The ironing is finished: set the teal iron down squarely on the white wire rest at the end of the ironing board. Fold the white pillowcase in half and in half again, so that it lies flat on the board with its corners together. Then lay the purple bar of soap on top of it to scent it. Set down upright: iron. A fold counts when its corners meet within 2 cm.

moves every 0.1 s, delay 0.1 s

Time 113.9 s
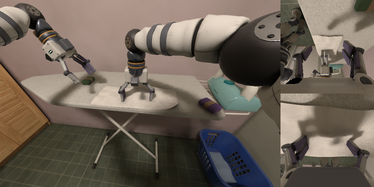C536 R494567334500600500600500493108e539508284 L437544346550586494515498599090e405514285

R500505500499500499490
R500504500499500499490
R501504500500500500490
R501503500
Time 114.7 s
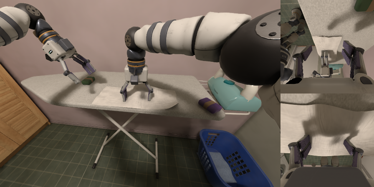C536 R494566334500600500600500493097e539508283 L437544346550586494515498599090e405514285

hold
R500503499
hold
hold
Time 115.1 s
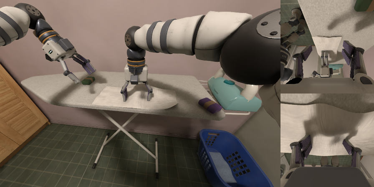C536 R494566334500600500600500493089e539507283 L437544346550586494515498599090e405514285

R500504500
hold
hold
R501504500500500500490
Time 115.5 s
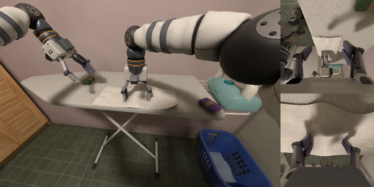C536 R494566334500600500600500493089e538507283 L437544346550586494515498599090e405514285

R501504500500500499490
R500503500499500499490
R500503500
R501504500500500499490
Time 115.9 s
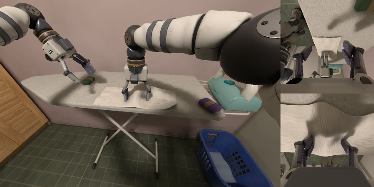C536 R494565334500600499600500493081e539507283 L437544346550586494515498599090e405514285

R501504500500500499490
R501504500500500499490
R501505500499500499490
R501504500499500499490
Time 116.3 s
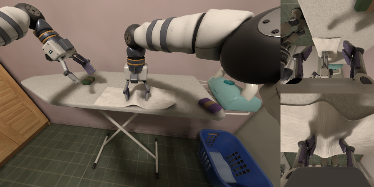C536 R494565334500600500600500493069e538507283 L437544346550586494515498599090e405514285

R501504500499500499490
R501504500500500499490
R501504500500500499490
R501504500500500499490
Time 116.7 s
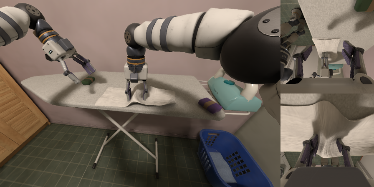C536 R494564334500600500600500493052e538507283 L437544346550586494515498599090e405514285

R501504500499500499490
R501503500499500499490
hold
hold
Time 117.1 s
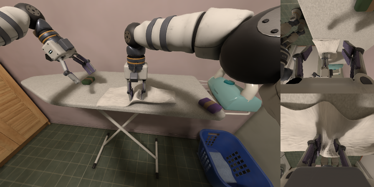C536 R494564334500600499600500493037e538507283 L437544346550586494515498599090e405514285

hold
R501503500500500500540
R501503500500500500540
R501503500500500499540
R500503500499500499540
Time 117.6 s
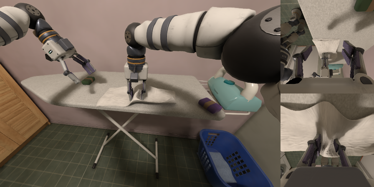C536 R494564334499600500600501493037e539507283 L437544346550586494515498599090e405514285

R501502500499500499540
R500502500500500500540
R499501500500500500526
R500500500
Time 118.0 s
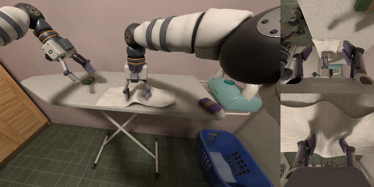C536 R494565334500600499600500493077e538507283 L437544346550586494515498599090e405514285

hold
hold
R500502500
R501503500
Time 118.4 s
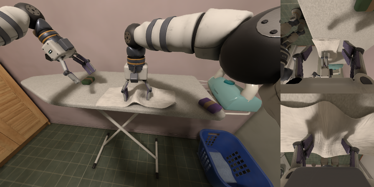C536 R494565334500600499600500493086e538507283 L437544346550586494515498599090e405514285

R503504500
R504505500
R504505500
hold
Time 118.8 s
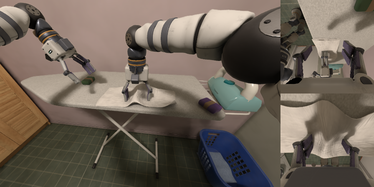C536 R495566334500600499600500493087e539507283 L437544346550586494515498599090e405514285

R503504500
hold
hold
R501498499500500499500
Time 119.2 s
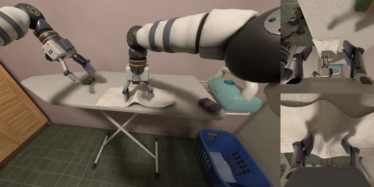C536 R495566334499600500600501493087e540507283 L437544346550586494515498599090e405514285

R501496496
R500495490500500498500
R497497485
R497500487
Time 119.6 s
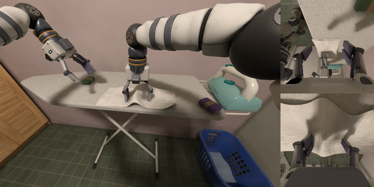C536 R495564332500600500600500493086e541504282 L437544346550586494515498599090e405514285

R499503493
hold
hold
hold
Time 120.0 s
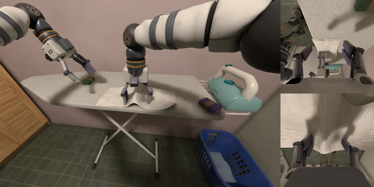C536 R495565328501600500600499493086e542502281 L437544346550586494515498599090e405514285

R498499499500500501500
R497499498
R498500498
R499503499
R500504500
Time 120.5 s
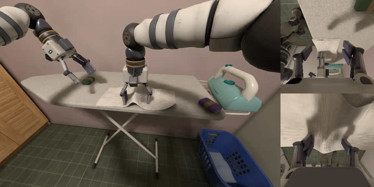C536 R494564328500600500600500493086e542502281 L437544346550586494515498599090e405514285

R500503500
hold
hold
R500502500500500500490
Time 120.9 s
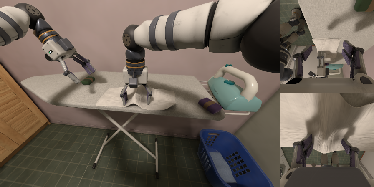C536 R494565328500600500600500493086e542502281 L437544346550586494515498599090e405514285

R500502500500500501490
R500502500500500501490
hold
R499502500500500500490
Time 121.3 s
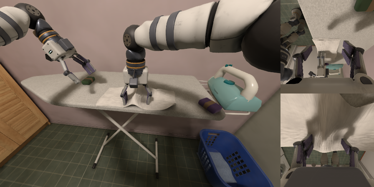C536 R494565328500600500600500493080e543502281 L437544346550586494515498599090e405514285

R499503500500500500490
R499503500500500500490
R500502500500500500490
R500502500500500500490
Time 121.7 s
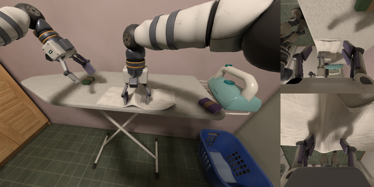C536 R494565328500600500600500493076e542502281 L437544346550586494515498599090e405514285

R500503501500500500490
R500503501500500500490
R500503501500500500490
R500503501500500500490
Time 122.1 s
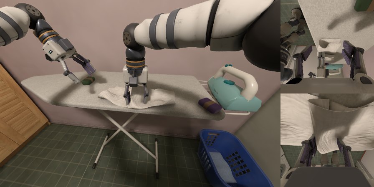C536 R494564328500600500600500493059e542502281 L437544346550586494515498599090e405514285

R500503500500500500490
R500503500500500500490
R500503500499500500490
R500502500499500500490
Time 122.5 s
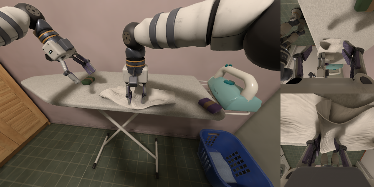C536 R494564328500600501600500493041e542501281 L437544346550586494515498599090e405514285

R500502500500500500496
hold
hold
hold
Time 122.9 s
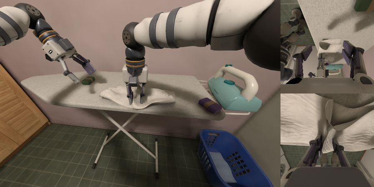C536 R494564328500600501600500493030e542501281 L437544346550586494515498599090e405514285

hold
hold
hold
L501501499502500501480
L503502496505500501500
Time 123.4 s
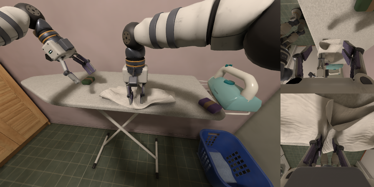C536 R494564328500600501600500493030e542501281 L437544346550587494515498599090e405514285

L505503493508500502500
L507503490511501503500
L510505488514501504500
L511505487516501504500
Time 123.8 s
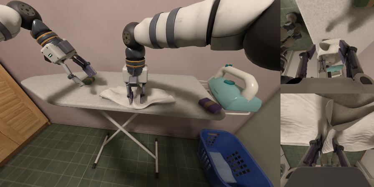C536 R494564328500600500600500493029e542501281 L440545342546589506516485598070e396514278

L511506486517501504500
L511506485518501504500
L511505485517501504500
L512505485517501505500
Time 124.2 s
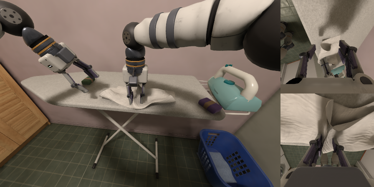C536 R494564328500600500600500493029e542501281 L444548336541587528518462591070e386516268

R501502501 L512505485517501505500
L512506485518501505500
L512505485517501504500
L513506486517502504500
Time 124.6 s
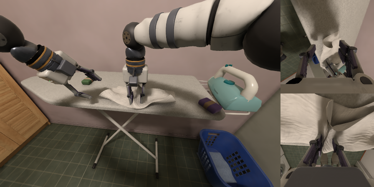C536 R494564328500600500600500493029e542501281 L449550330535579550523441578070e380519260

L512506487516502505500
L512508489514501504500
L512512498509501502500
L513516507504501501500
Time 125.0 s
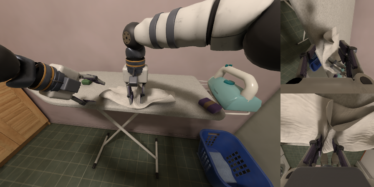C536 R494564328500600500600500493029e542501281 L454553325531568566527427563070e377521256

L512514513e508499516
L511509515e509500517
L509505517500500500500
L508502516
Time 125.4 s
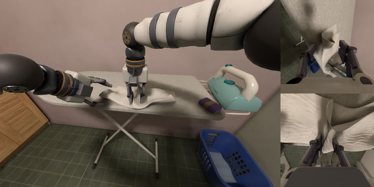C536 R494564328500600500600500493029e542501281 L459557330531567567528426561070e380521262

L507500515
L506500512
L503500507
L501500503
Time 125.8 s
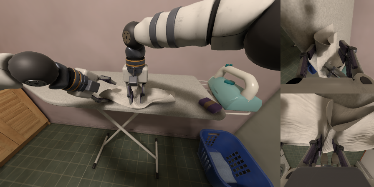C536 R494564328500600500600500493029e542501281 L462558336531567567528426561070e384519267

hold
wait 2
L500500503500500500460
L499500506500500500460
L499501506500500500460
